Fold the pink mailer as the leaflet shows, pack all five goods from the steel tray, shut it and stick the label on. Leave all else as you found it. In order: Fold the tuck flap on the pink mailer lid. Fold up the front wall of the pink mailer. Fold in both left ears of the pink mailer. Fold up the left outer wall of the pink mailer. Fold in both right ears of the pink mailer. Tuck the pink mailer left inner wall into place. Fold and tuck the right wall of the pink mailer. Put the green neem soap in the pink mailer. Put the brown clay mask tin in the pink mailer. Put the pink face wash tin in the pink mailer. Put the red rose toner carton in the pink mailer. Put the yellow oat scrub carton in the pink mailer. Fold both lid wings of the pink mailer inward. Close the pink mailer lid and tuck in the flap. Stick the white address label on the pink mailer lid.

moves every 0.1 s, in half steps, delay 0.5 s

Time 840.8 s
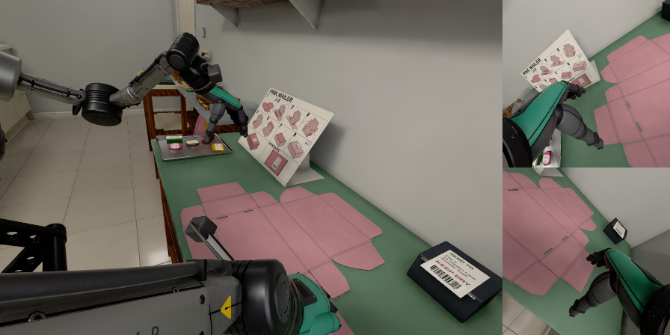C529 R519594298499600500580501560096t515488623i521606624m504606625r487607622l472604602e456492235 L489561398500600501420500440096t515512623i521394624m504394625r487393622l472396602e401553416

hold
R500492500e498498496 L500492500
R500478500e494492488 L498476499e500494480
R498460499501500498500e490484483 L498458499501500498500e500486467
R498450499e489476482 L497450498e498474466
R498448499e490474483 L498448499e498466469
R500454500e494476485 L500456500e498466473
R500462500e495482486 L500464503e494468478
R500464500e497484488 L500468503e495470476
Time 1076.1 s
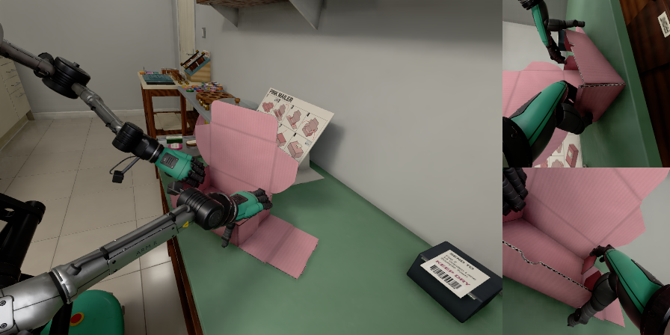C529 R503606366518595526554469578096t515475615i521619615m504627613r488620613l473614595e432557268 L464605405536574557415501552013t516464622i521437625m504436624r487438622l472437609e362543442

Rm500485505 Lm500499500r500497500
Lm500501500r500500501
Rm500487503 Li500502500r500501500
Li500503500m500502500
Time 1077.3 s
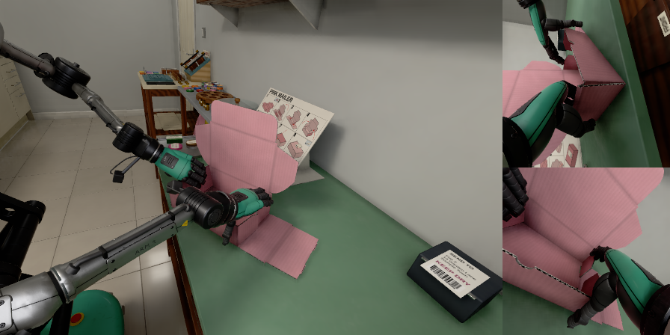C529 R504604367520594528553466577096t515474615i521619616m504617618r488620613l473614595e431557268 L464605406536574557415501552030t514475624i521429626m504431625r487430621l472429609e362543442

Rm500494503 Lt501501500i500504499l500501500
R497512498494500505500 L500502503t501496500i500502499m500505500r500505500l500505500
R497516498m500495503 L501506506500502500500
R497520498492500507500 L501508506i500501500m500499500l500505500
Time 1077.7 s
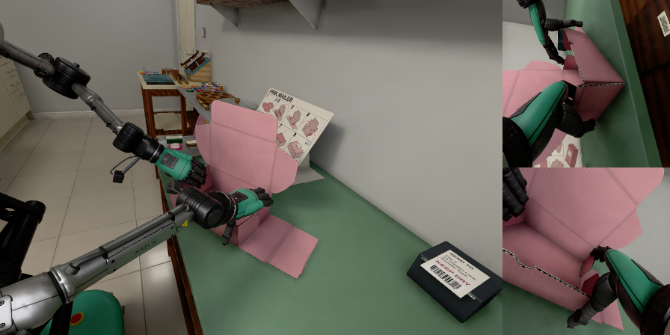C529 R504604367520594528553466577096t515474615i521619616m504617617r488620613l473614595e431557268 L464605406536574557415501552030t514475624i521430626m504431625r487430621l472429609e362543442

R497522498491500508500 L501510508500502503500t500497500i500499500m500498500r500505500l500505500
R497526500490500510500m500493503l499502498 L500512510t500497500r500505500l500505500
R497528500490500510500 L502512511499502502500r500499500l500505500
R498528499490500510500 L503514510499502502500t500497500r500499500l500505500
Rm500488505 L503512510500502503500t499497500l500505500
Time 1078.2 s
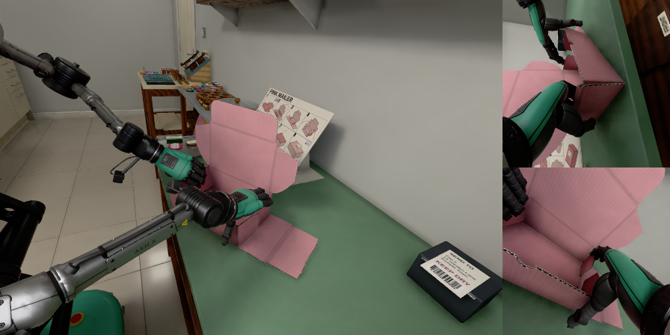C529 R504604367520594527554467578096t515474615i521619616m504619617r488620613l472614595e431557268 L464605406536574557415501553026t515473624i521431625m504433625r487434621l472432609e362543442

L502508507i499500500l500501500
R498526499m500486506 Lt500497500i499500500l501499500
Rm500485506 Lt500497500i500500501
Rm500484506 L501506506i501500500
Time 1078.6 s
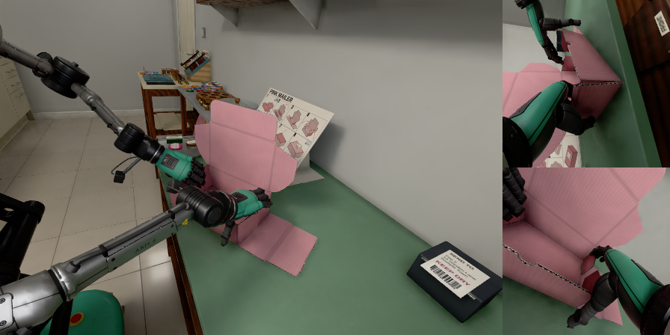C529 R503605367518595526554468578096t515474615i521619616m504624615r488620613l472614595e432557269 L464606407537574556416501554024t516469624i521430625m504431625r487436622l472438609e361542442

Rm500483506 Lt500497501
Rm501482507
Rm501482507 Lt500497500
Rm501481507 Lt500495500
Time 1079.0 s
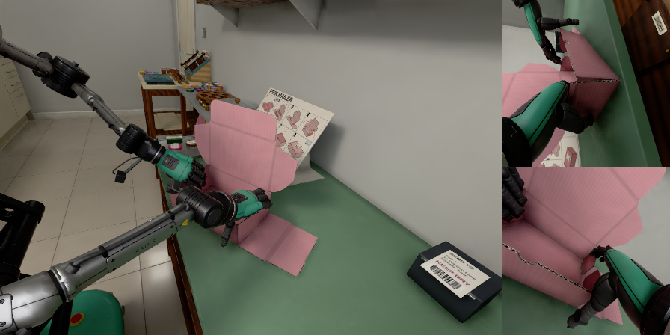C529 R503605366518595526554468578096t515474615i521619616m504624615r488620613l472614595e431557269 L464607407537574556417500555020t515465624i521428626m504431625r487435622l472439609e362542442

Rm501480507 Lt500495500
Lt500498500l500498500
Rm500479507 Lt501488495i499507499m500504499r501503499l500494500
Lt503476488i499514496m500508497r501504499l500495500
Rm500478507 Lt504469483i499518495m500510496r501506498
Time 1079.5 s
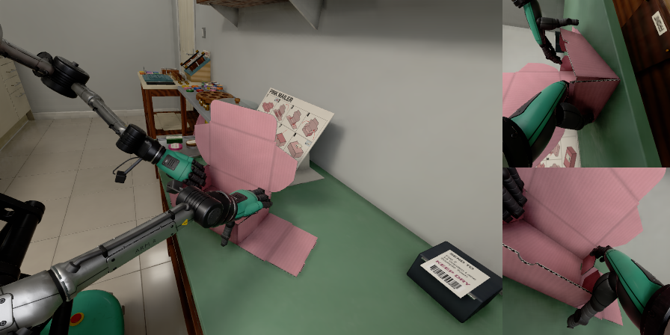C529 R503605367519595526554468578096t515474615i521619616m504623615r488620613l472614595e432557269 L464607408537574556417500555018t515462625i521428625m504431625r487435622l472439609e361542442

Rm501478507 Lt504472485i500514496
Rm501478507 Lm500508498r500506498l500502500
Rm501478507
Rm500477507
